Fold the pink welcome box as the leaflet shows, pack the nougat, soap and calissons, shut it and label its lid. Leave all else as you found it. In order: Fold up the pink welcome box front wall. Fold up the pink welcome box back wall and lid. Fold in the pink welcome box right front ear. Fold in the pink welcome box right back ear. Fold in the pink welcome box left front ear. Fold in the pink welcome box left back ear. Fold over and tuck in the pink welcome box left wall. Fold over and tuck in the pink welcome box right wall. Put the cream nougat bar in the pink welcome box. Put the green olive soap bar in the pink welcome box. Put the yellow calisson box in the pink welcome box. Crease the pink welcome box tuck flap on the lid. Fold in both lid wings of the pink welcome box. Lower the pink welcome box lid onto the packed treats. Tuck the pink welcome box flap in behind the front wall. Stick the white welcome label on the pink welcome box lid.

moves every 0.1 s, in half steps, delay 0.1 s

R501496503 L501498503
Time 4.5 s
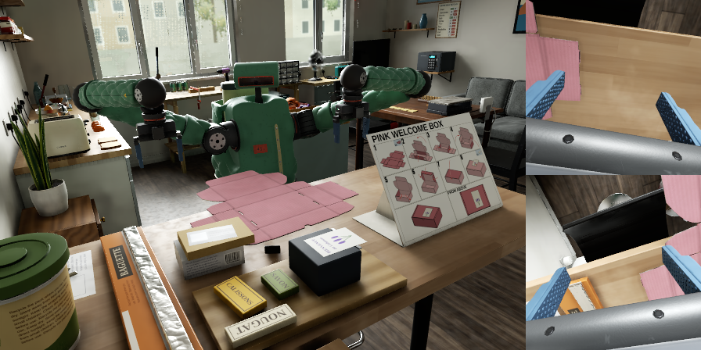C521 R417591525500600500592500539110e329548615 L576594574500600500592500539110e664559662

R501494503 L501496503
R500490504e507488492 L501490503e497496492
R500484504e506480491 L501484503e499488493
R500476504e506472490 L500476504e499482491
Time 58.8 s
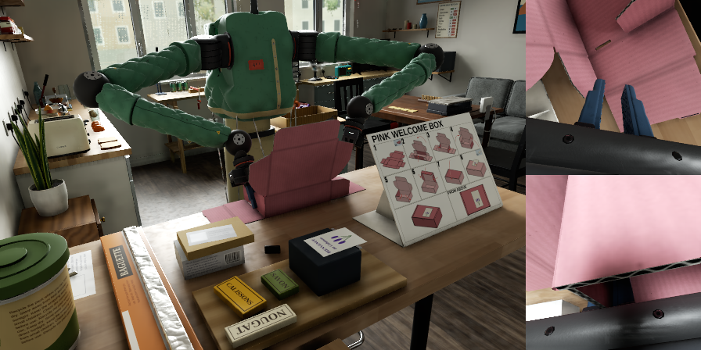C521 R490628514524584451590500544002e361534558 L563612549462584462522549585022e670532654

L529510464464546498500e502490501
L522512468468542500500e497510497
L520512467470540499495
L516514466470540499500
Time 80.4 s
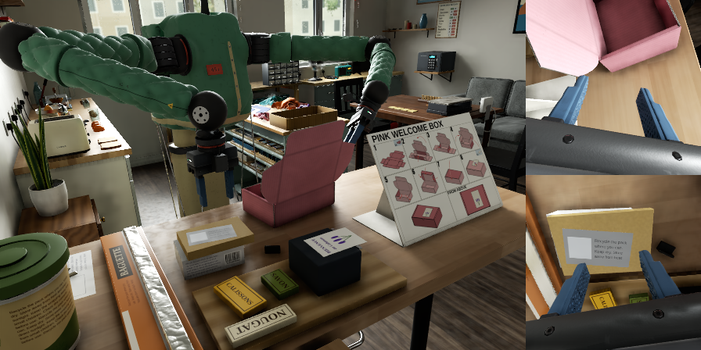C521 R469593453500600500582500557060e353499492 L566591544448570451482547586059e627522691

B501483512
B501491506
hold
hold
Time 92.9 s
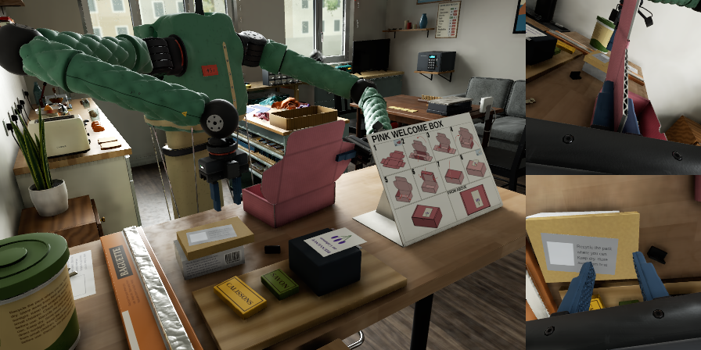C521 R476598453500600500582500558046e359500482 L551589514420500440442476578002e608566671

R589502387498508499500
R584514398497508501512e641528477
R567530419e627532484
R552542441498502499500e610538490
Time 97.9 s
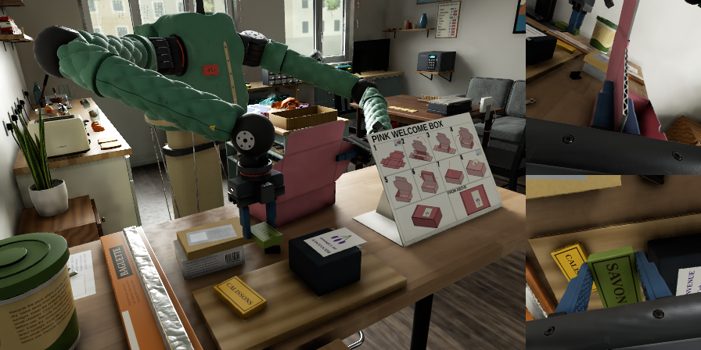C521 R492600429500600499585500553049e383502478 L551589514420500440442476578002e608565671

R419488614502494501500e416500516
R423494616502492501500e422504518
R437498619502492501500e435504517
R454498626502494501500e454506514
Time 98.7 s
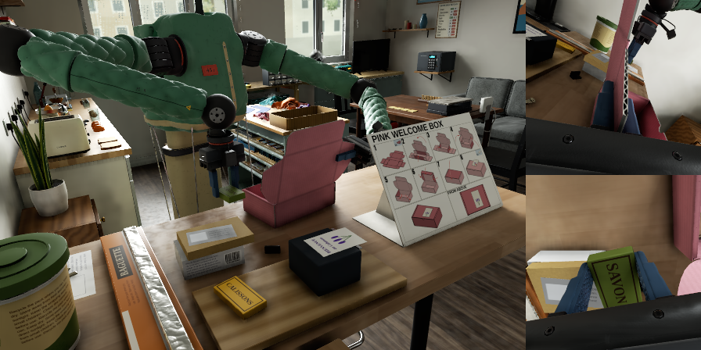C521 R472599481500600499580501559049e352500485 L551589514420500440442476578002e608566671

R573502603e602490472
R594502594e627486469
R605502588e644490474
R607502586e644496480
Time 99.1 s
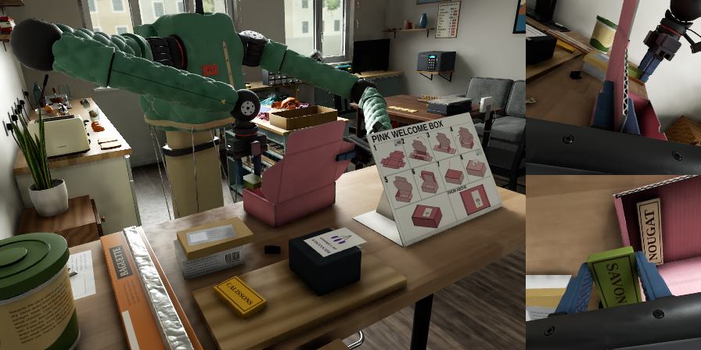C521 R489600503499600500580501559049e370498480 L551589514420500440442476578002e608566671

R606502586e647500488
R606502586e649504495
R601508582e643510504
R595520579e636522510
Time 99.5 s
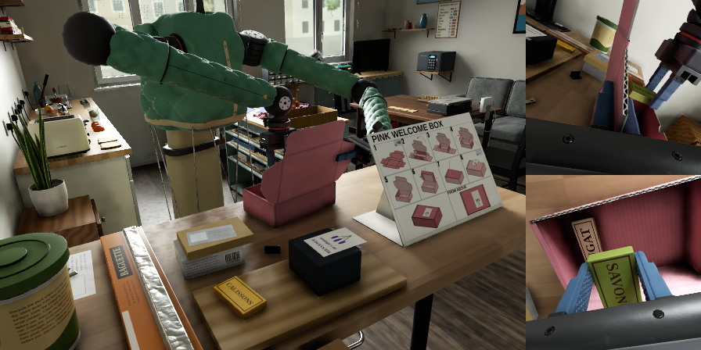C521 R512601522499600500580501559049e400496478 L551589514420500440442476578002e608565671

R574538562e612532511
R549556539e584542510
R523574522e558552506
R503578508e530556501
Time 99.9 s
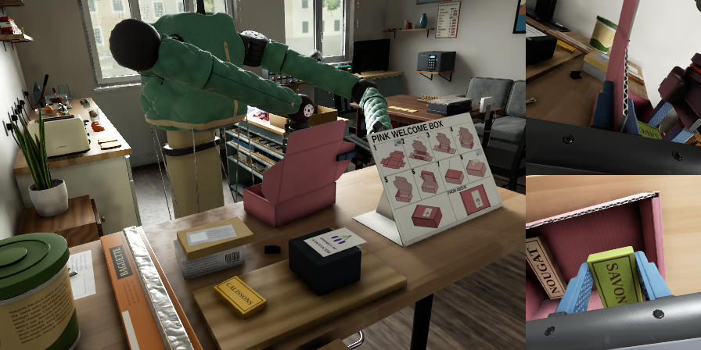C521 R527612534499600500580501560049e425501480 L551589514420500440442476578002e608565671

R496572500e523554503
R496558499e520546504
R497538501e514532502
R498520499
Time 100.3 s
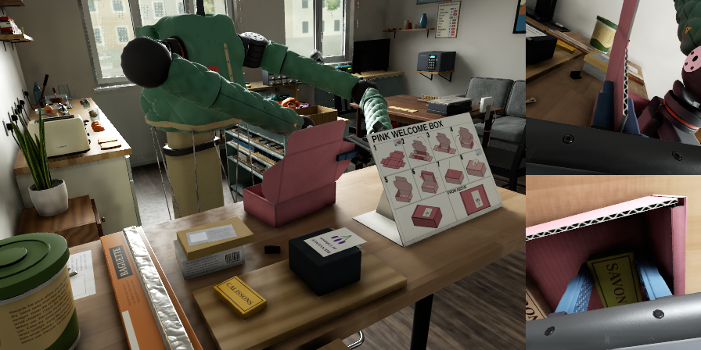C521 R527627534499600500580501560049e430511481 L551589514420500440442476578002e609566671

R497510501
hold
hold
R498490499501500498506
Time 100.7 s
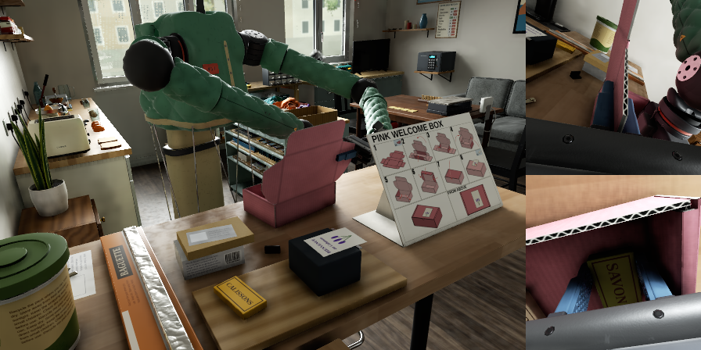C521 R527630534499600500580501560049e430513481 L551589514420500440442476578002e608565671

R498472499
R497448501
R494416500e489456500
R486390492
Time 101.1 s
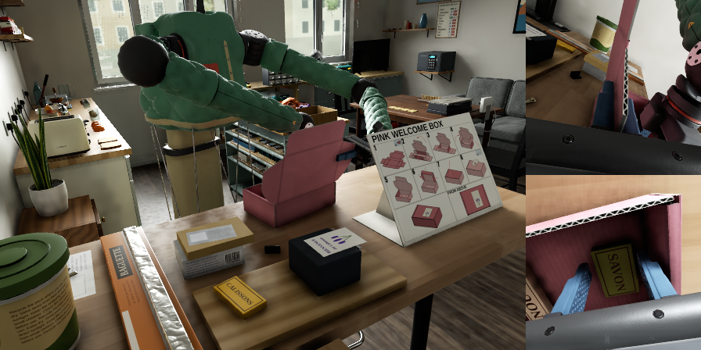C521 R527622534500600500580500559055e428510480 L551589514420500440442476578002e608565671

R464392472
R435418452499500502500e415460492
R411448427e392476491
R398476411e374496492
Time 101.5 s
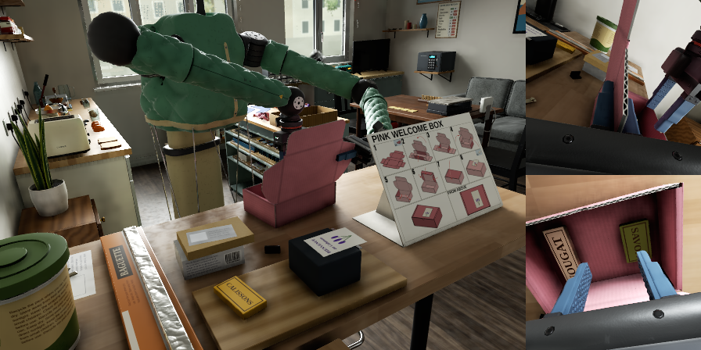C521 R517602526500600500580500560055e413497479 L551589514420500440442476578002e609566671

R391490402e370508497
R391496402e371514504
R393494403e379512512
R394496404e387516517
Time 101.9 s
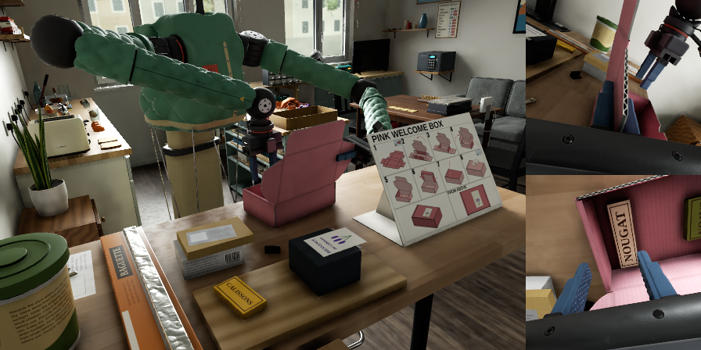C521 R494600504500600500580500560055e383497478 L551589514420500440442476578002e608565671

R407492398e402518519
R423494391e424516517
R446494377e461508510
R471496368e500504500
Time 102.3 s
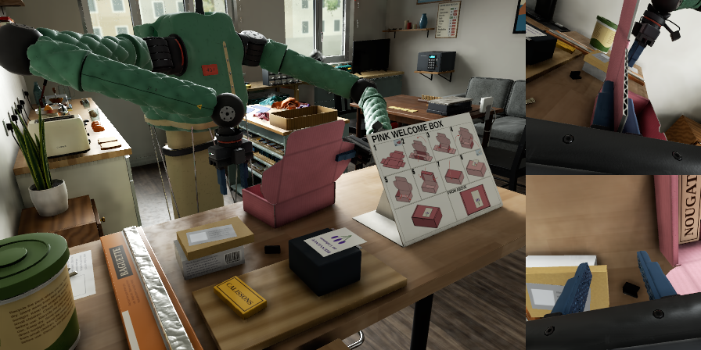C521 R475599480500600500580500560055e357500483 L550589514420500440442476578002e608565671

R491494361e527502492
R506494362498498499500e545504486
R517494360e567506479
R525494363497498501512e585506476
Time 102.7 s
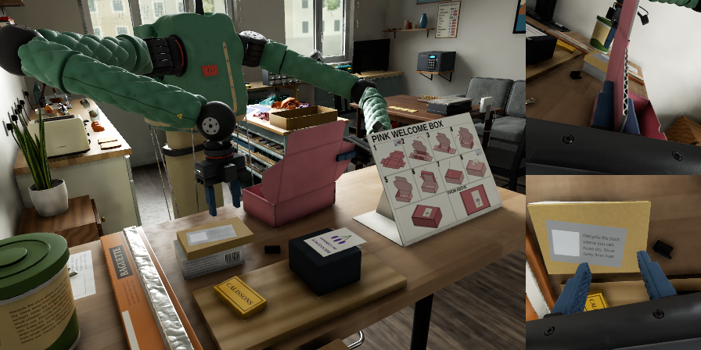C521 R474599448500600501580499560055e357500483 L551589514420500440442476578002e608566671

R530498361497498501500e598514475
R530506366498498499522e605526475
R528520382498498499500e605530480
R524534404
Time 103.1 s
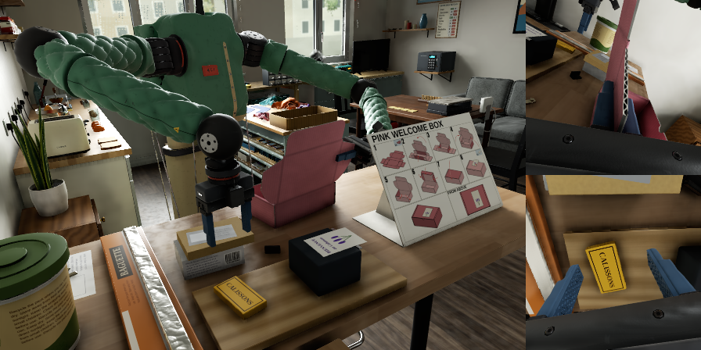C521 R479600418500600501579499561077e372502479 L551589514420500440442476578002e608565671

R517542442
R509540471
R506524491
hold
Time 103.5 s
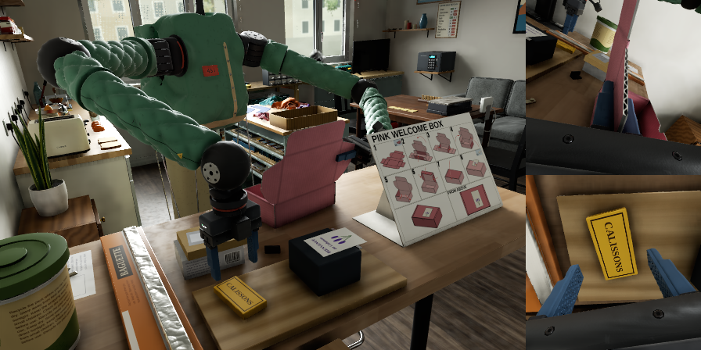C521 R482610406500600501579500562077e384509477 L551589514420500440442476578002e609565671

hold
hold
hold
hold
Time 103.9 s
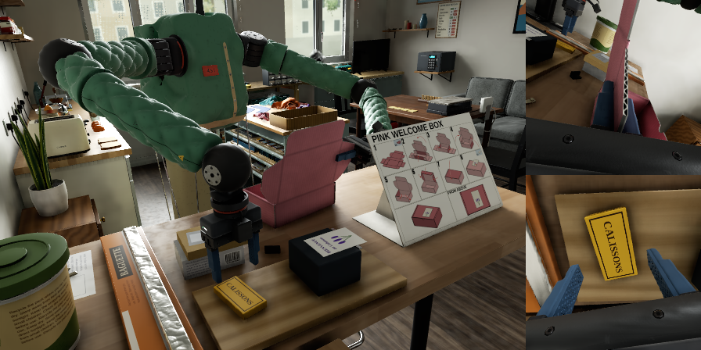C521 R482610406500600500579500562077e385509477 L551589514420500440442476578002e609566672

R501516503
R504536501e545528496
R504552501e550538494
R504556501500498500500e546546497
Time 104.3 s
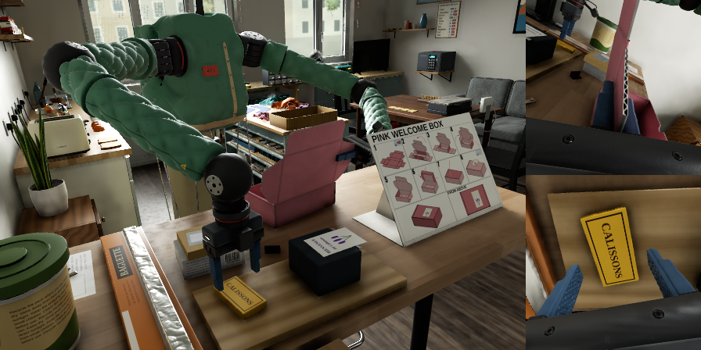C521 R483616405500600500579500562077e387511477 L551589514420500440442476578002e609566672

R499548502e541538499
R499534504
R500512504
hold
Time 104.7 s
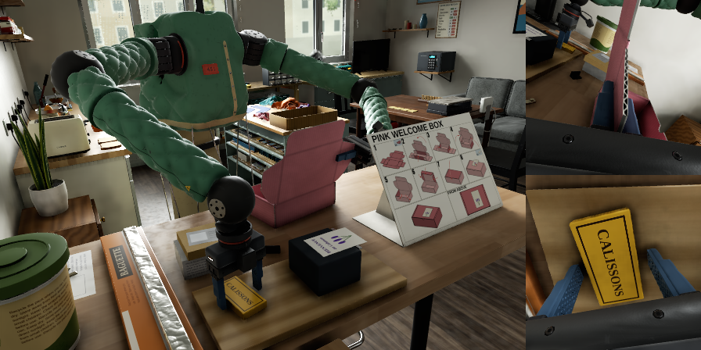C521 R483626405500600500578500562077e390516477 L551589514420500440442476578002e608565671

R499494502
R501494503500500500477
hold
R499496504
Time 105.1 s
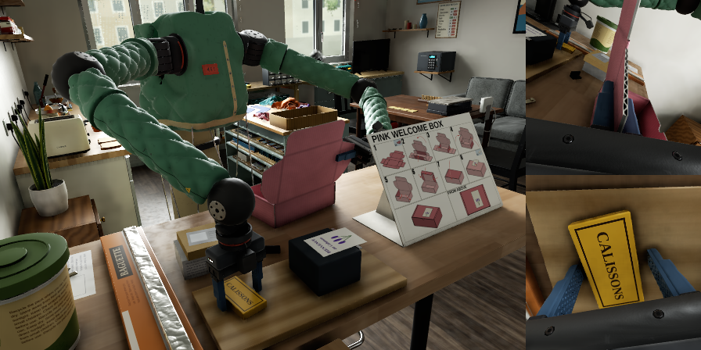C521 R483626405500600500578500562074e391517477 L551589514420500440442476578002e608565671

hold
hold
R499490502
R499478502
R500450504
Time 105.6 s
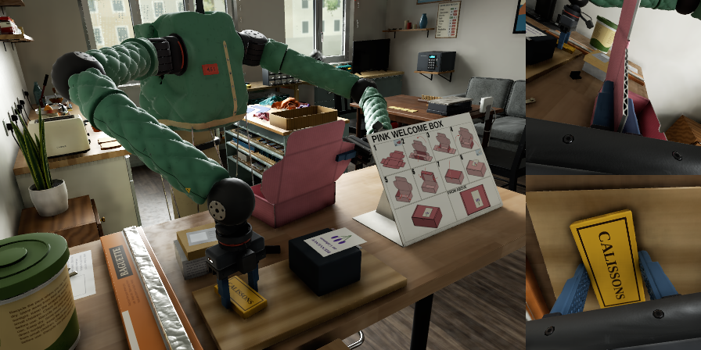C521 R483626405500600501578500562057e390517477 L551589514420500440442476578002e608565671

R500428504
R499422504e511476500 Le495508485
R499432504
R501458503
